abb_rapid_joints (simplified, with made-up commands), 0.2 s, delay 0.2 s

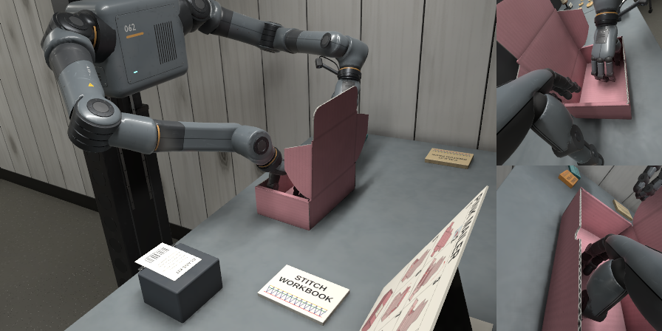R joints 52 40 -80 97 56 -35 6, 514 29 18, 1 0 -100, 38 93 1, 54, tips 16 9 123, 26 79 124, 6 81 124, -16 84 121. L joints 30 60 -29 98 94 -69 -32, 550 237 145, -16 -8 -98, -47 88 1, 96, tips 17 12 122, 29 -106 123, 6 -107 125, -18 -107 121. Torso joints 693. Base. Camera 1089 -874 627, -55 71 -43, 81 58 -8
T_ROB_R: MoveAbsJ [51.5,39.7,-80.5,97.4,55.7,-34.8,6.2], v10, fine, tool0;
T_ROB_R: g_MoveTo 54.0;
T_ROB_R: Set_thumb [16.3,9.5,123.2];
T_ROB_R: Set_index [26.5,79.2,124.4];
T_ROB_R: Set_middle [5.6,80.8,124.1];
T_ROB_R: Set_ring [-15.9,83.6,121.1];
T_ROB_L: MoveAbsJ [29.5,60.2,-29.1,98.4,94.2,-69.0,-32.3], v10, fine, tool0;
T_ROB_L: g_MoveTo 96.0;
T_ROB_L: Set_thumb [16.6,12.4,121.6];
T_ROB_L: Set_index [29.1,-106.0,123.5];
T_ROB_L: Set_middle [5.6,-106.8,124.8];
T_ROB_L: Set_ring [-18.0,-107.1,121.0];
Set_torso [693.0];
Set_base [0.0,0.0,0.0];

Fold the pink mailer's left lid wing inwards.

T_ROB_R: MoveAbsJ [50.6,38.8,-81.1,95.4,55.5,-33.3,5.4], v50, fine, tool0;
T_ROB_R: g_MoveTo 53.2;
T_ROB_R: Set_thumb [17.3,12.5,123.1];
T_ROB_R: Set_index [26.5,81.8,124.3];
T_ROB_R: Set_middle [5.6,82.8,124.5];
T_ROB_R: Set_ring [-15.9,83.0,121.1];
T_ROB_L: MoveAbsJ [31.1,58.1,-27.8,92.6,97.0,-69.3,-30.7], v150, fine, tool0;
T_ROB_L: g_MoveTo 68.8;
T_ROB_L: Set_thumb [16.7,-7.2,123.9];
T_ROB_L: Set_index [27.6,-88.6,124.9];
T_ROB_L: Set_middle [5.6,-92.1,124.8];
T_ROB_L: Set_ring [-16.6,-90.7,121.1];
Set_torso [692.1];
